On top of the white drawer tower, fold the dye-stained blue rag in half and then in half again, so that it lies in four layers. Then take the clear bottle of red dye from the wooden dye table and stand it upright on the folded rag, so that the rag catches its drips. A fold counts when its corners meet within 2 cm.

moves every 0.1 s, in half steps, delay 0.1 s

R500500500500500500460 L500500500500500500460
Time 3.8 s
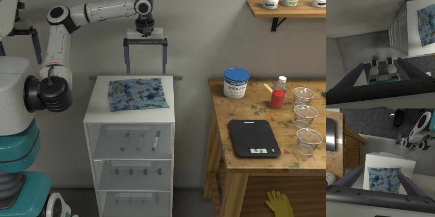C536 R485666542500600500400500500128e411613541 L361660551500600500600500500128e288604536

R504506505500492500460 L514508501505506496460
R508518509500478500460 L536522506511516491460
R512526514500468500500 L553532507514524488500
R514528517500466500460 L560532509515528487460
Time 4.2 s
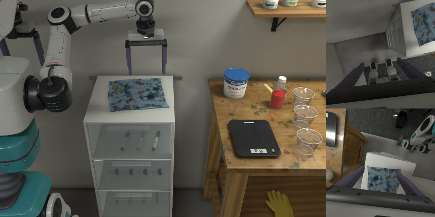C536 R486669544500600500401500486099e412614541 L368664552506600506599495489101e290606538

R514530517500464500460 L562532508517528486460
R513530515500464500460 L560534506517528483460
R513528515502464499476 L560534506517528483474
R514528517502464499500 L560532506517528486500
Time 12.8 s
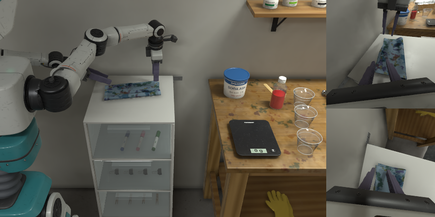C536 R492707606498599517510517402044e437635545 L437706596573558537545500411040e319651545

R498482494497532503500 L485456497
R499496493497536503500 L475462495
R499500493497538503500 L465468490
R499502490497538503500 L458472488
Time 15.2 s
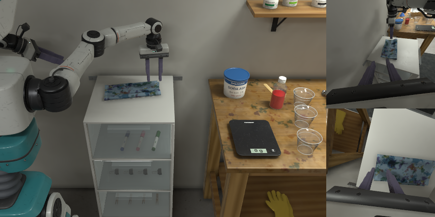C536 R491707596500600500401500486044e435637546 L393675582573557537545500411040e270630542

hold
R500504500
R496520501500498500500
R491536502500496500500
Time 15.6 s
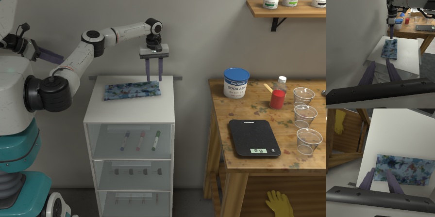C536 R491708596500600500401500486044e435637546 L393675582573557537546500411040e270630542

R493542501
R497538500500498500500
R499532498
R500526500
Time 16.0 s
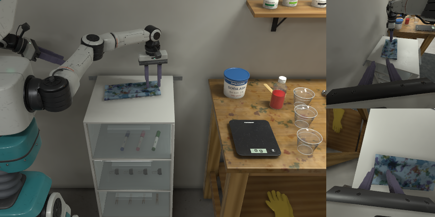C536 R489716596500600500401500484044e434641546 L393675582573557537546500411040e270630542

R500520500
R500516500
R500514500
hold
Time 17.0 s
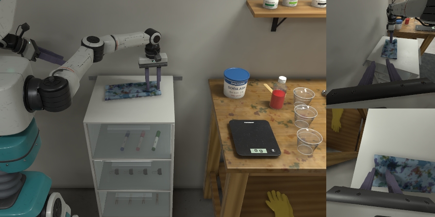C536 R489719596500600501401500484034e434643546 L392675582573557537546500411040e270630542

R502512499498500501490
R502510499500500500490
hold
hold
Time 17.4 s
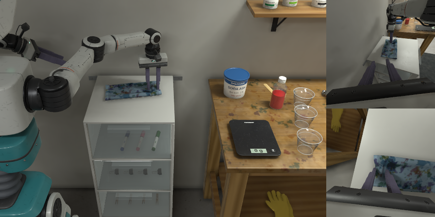C536 R489719596500600501401500484025e434643546 L392675582573557537546500411040e270630542

R501510502499500498490
R501510502499500498490
R500510500500500500490
hold
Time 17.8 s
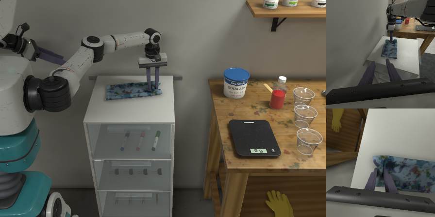C536 R489719596500600500401500484024e434643546 L392675582573557537546500411040e270630542

hold
R502512499497500500492
R502512499497500500492
R502512499500500500495
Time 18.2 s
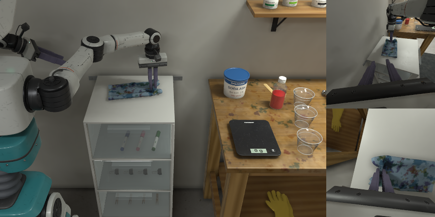C536 R489719596500600500401500483010e434643546 L392675582573557537546500411040e270630542

R502512499500500500495
R502512499500500500495
hold
hold
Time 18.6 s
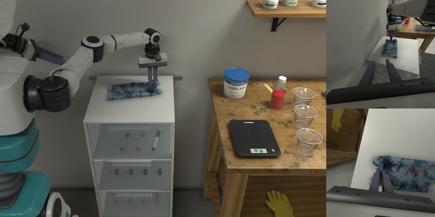C536 R489719596500600501401500483009e434643546 L392675582573557537546500411040e270630542

hold
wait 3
R493488498
R485462497
R472442495
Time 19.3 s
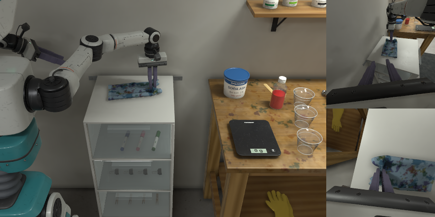C536 R488717596500600501401500483009e433642547 L393675582573557537546500411040e270630542

R465434493
R454438492e450456500
R445450491e443460498
R433466489
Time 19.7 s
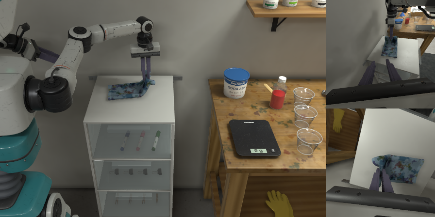C536 R480704595500600501401501483009e423634547 L393675582573557537546500411040e270630542

R427482488
R427504488
R433524489
R444544490
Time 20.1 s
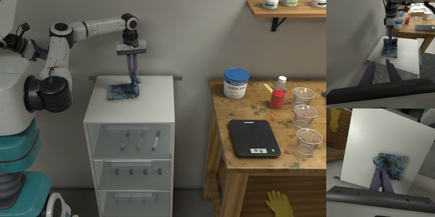C536 R464701592501600501401501483009e407630546 L393675582573557537546500411040e270630542

R457556492
R471554496
R483542499
R490524498
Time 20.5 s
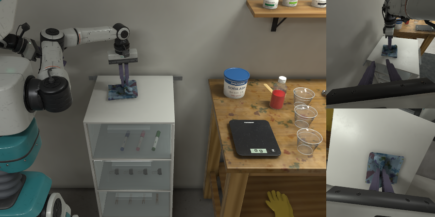C536 R456712591500600500401500483009e397634545 L393675582573557537546500411040e270630542

hold
hold
hold
R500500500498500501540
R500500500498500501540
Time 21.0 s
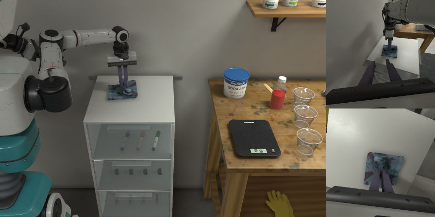C536 R455714591500600500401500483009e396636544 L393675582573557537546500411040e270630542

R500502500500500500540
R500502500500502500536
hold
R501500502500500500500
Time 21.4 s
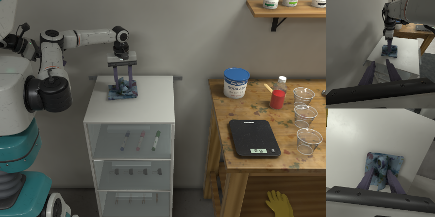C536 R455714591500600500401500484050e397636545 L393675582573557537546500411040e270630542

Re504484499
Re512464498
R502498499e515452496
Re519450494
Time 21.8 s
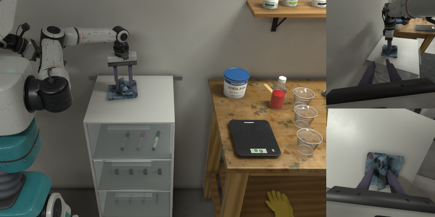C536 R455714591500600500401500484050e398632544 L393675582573557537546500411040e270630542

Re523450493
Re525454492
Re528458492
Re532458491
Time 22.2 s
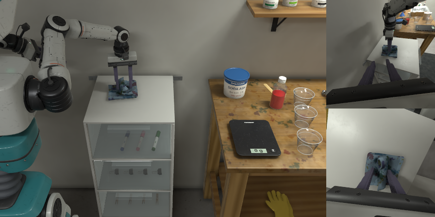C536 R455714591500600500401500484050e403622543 L393675582573557537545500411040e270630542

R497498500e531460490
R483494499e507470489
R465490496e480482488
R451484492
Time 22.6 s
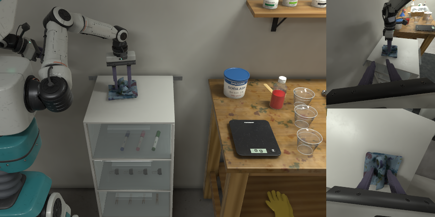C536 R453713590500600500401500484050e408614541 L393675582573557537546500411040e270630542

R447474490
R467448492
R497428490502498499500e486458475
R532432470508492494500e506434461
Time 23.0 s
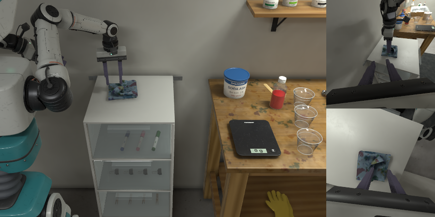C536 R444705588501600501401501484050e399609537 L393675582573557537545500411040e270630542

R558452445514486488500e512426453
R574472432517482486500e511436454
R578486431518480484500e515448459
R580492430518480484500e532448457
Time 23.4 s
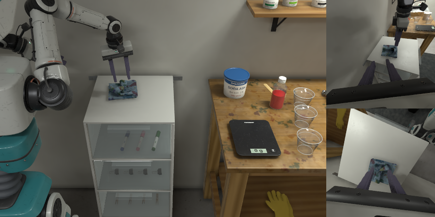C536 R457695577509599512404512473050e401594527 L393675582573557537545500411040e270630542

R580492427518480484500
R578492428518480484500e568442445
R574494430519480482500e574452442
R568498432519480482500e593452424
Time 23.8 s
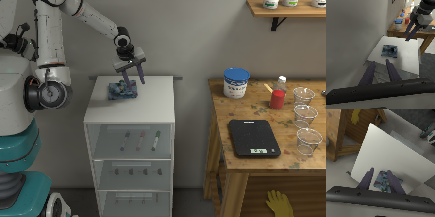C536 R475694562516594529411527463050e412582516 L393675582573557537545500411040e270630542

R558502435519480482500e635454383
R539506454516482484500e634472376
R519508470508486491500e596494406
R506510479503490495500e548502451
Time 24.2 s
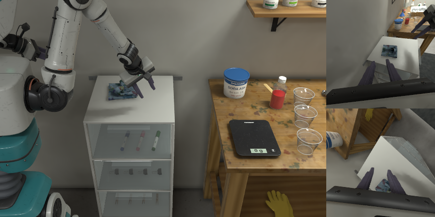C536 R485694550522587544420542456050e438573493 L393675582573557537545500411040e270630542

R506508482505492493500e515502487
R512506480506492492500e491502518
R517504480508492491500
R516512473512488490500e477514569
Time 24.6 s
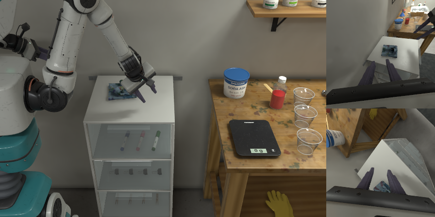C536 R487696545522584549425547453050e444573488 L393675582573557537545500411040e270630542

R519516460518480484500e500532581
R521518451523476481500e538548573
R520520449523478481500e574560553
R518520450523478481500e599564518
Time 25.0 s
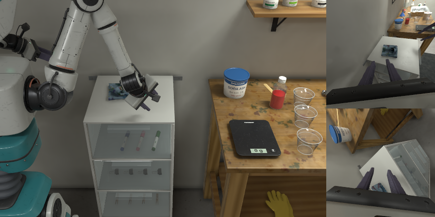C536 R491700536524574563438562451050e445580503 L393675582573557537546500411040e270630542

R517520452523476481500
R511522454523476481500
R505526459523476481500
R496530464523476481500
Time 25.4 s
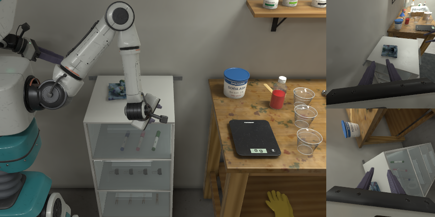C536 R494705525521558579457577454050e468594502 L393675582573557537545500411040e270630542

R488534471523478483500
R479540478523478483500
R470544483521478482500
R463546490521478482500
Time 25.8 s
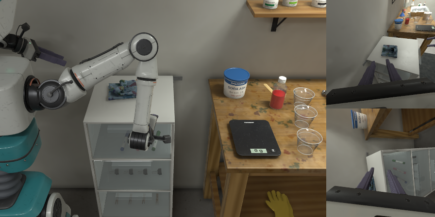C536 R491713519513541590475589463050e486613490 L393675582573557537545500411040e270630542

R458548494521476482500
R456548495521478482500
R459546495518480484500
R466538497515484487500
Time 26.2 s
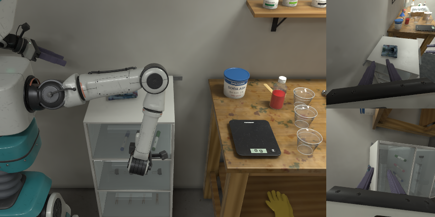C536 R482723518502524597493597476050e495634478 L393675582573557537545500411040e270630542

R475528498512486490500
R485516497506492495500
R494506500
hold
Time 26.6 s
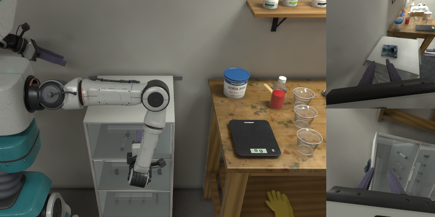C536 R477728517495517598501599483050e496646471 L393675582573557537546500411040e270630542

hold
R501502523500500500492
R501504544
R500504550
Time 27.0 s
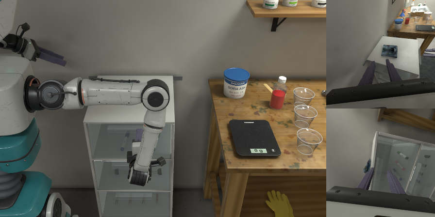C536 R477728521495517598501599483050e496645471 L393675582573557537546500411040e270630542

R501502544
R500502534
R501500526
R500500513
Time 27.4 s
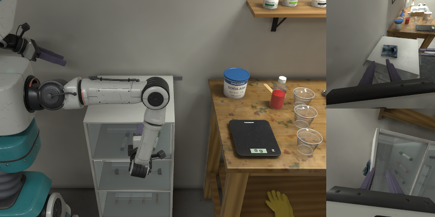C536 R477729530495517598501599483042e496644472 L393675582573557537546500411040e270630542

hold
R500500500
hold
R500500500500500500460
R500500500500500500460
R500500500500500500460
hold
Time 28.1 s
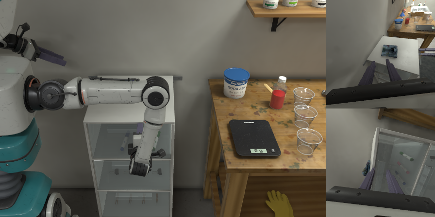C536 R477729530495517598501599483039e496644472 L393675582573557537546500411040e270630542

R500502500497500500471
R500506500497500500500
hold
hold
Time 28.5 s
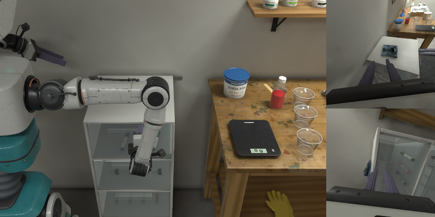C536 R477728531495516599501599484026e496644472 L393675582573557537546500411040e270630542

R500506484
R500506469
R500506453
R500506438
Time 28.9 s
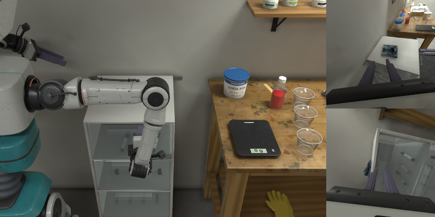C536 R477728528495515599501599485026e496645472 L393675582573558537546500411040e270630542

R500506429
R499504425
R500504419
R500504416
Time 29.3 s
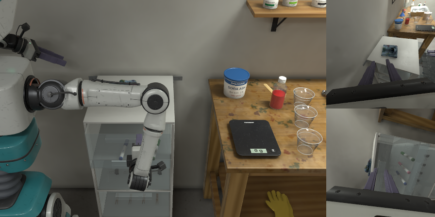C536 R477728510495515599500599485026e496649469 L393675582573557537545500411040e270630542

R500504416
R500504416
R500504419
R499504422
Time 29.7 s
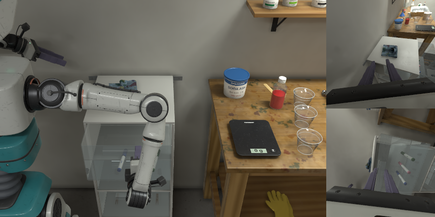C536 R477728495495515599500599485026e495653465 L393675582573557537545500411040e270630542

R500504429
R499504440
R500504450e495504473
R499504462e495496470
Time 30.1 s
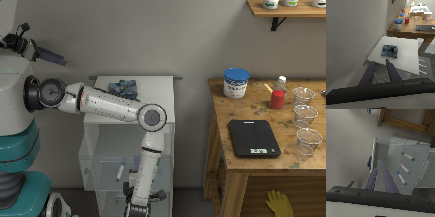C536 R477728481494515599500599485026e494658459 L393675582573557537545500411040e270630542

R499504477
hold
hold
R500504500493500498512
hold
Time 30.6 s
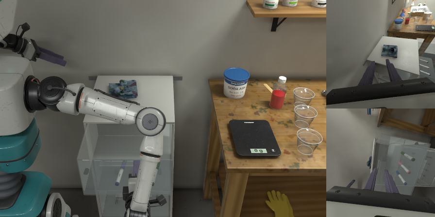C536 R477728477494515599500599485026e493658454 L393675582573557537546500411040e270630542

hold
hold
hold
hold
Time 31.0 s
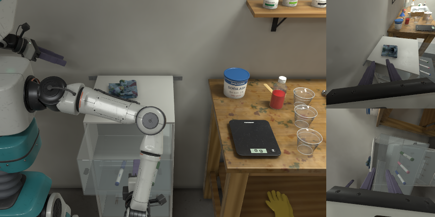C536 R477729477494517598501599483038e493658454 L393675582573557537546500411040e270630542

hold
hold
R500500497
R501498489494502500500
R501496476487502500500
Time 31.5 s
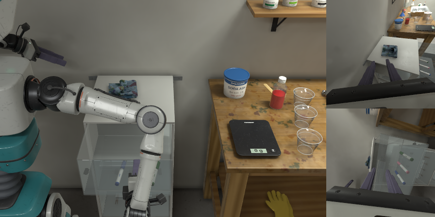C536 R477729477495518598501598482038e493658455 L393675582573557537546500411040e270630542

R503494466483500499500
R503492463480498498500
R503480476476500499500
R505468493470500499500
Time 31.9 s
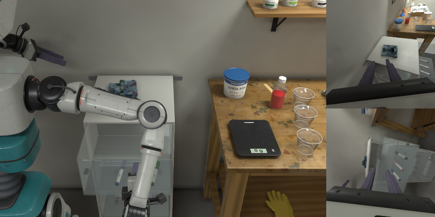C536 R478728470495530595502596470038e494654457 L393675582573557537546500411040e270630542

R507462502467500499500
R510458502466500497500
R510456505465500498500
R509456514466500500500
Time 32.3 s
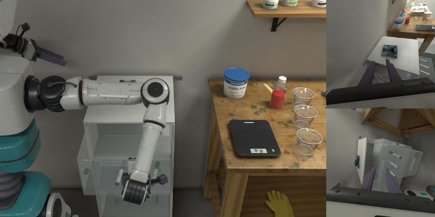C536 R479720469496552585503585448038e496644473 L393675582573557537546500411040e270630542

R512456532466498500500e471434608
R514458551467498499500e452410619
R515462574470500499500e428396619
R514468588473500499500e403392614
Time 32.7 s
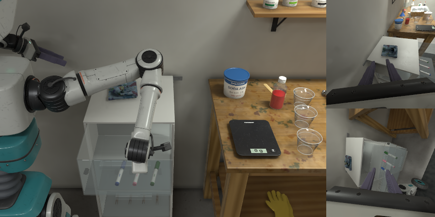C536 R482710476496573568504568427038e489629498 L393675582573557537546500411040e270630542

R514472593475500498500e383414612
R512472595477500498500
R507476599477500498500
R500482599479500500500
